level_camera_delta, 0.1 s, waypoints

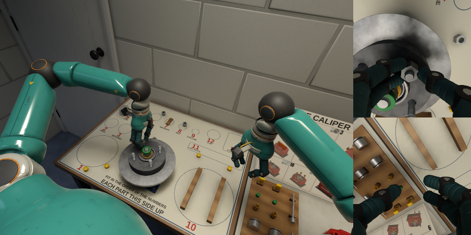R 233 499 333, 0 100 -1, -53 1 85, 28, tips 0 -23 145, 12 22 146, -12 22 146. L -101 578 497, 0 100 0, 48 0 87, 13, tips 0 14 145, 12 -15 146, -12 -17 146. Base. Camera 710, 3 67 74, 100 -5 0

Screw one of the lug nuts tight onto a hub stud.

R500500500500500500501t500501500i500499499m500500500 L500500499500500500487t500493498i500504499m500505499 B501500500
